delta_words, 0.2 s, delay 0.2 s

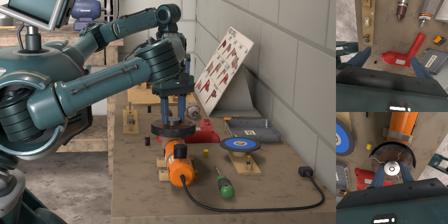R 19 454 1504, 1 100 0, -85 1 -53, 41. L 2 400 1748, -1 100 -1, 100 1 7, 110. Base. Camera 1367, 0 28 96, 100 -1 0

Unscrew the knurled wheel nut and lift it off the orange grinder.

R left 1 away 1 ccw 49 close 10 L right 0 B500500500
